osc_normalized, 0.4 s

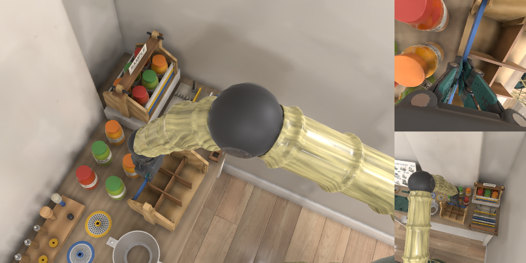R 777 -139 851, -1 0 -100, -100 2 1, 5. Camera 497 171 2003, 17 -40 -90, -89 -46 4

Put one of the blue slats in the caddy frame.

[0.004, 0.004, -0.216, 0.000, 0.000, 0.000, 1.00]
